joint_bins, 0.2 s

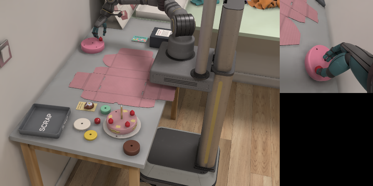R joints 67 87 79 67 -49 63 -67, 551 -170 77, 0 0 -100, 57 82 0, 33, tips 13 17 105, 18 62 106, 4 62 105. Torso joints 578. Base. Camera -126 1564 1120, 19 -76 -62, -97 -25 1

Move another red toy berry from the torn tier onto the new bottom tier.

145 113 131 176 125 112 156 107 128 128 128 128 128 128 128 128 128 127 128 128 128
